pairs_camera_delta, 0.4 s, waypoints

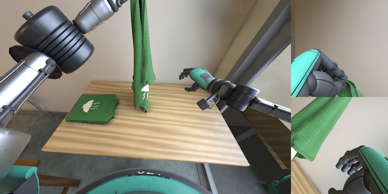R 191 -68 475, -16 12 98, -37 -93 5, 43, tips 15 18 124, 21 76 125, 4 77 125, -12 77 122, -27 79 109. L -24 -432 308, -49 -16 85, 29 89 34, 0, tips 14 -40 125, 22 -50 126, 5 -50 126, -12 -47 121, -28 -49 109. Base. Head 3 46. Camera 1466, 0 -69 -72

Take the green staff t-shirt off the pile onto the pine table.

R: position x=-48 y=+6 z=+2 rotation rx=-16.1 ry=-7.4 rz=+21.1 index index_x=+0 index_y=-1 index_z=+0 middle middle_x=+0 middle_y=+0 middle_z=+0 ring ring_x=+0 ring_y=+0 ring_z=+0 little little_x=+0 little_y=-1 little_z=+0 | L: position x=+0 y=+0 z=+0 thumb thumb_x=+7 thumb_y=-43 thumb_z=-26 index index_x=-5 index_y=+25 index_z=-14 middle middle_x=+1 middle_y=+13 middle_z=-7 ring ring_x=+0 ring_y=+0 ring_z=+0 little little_x=+0 little_y=+0 little_z=+0
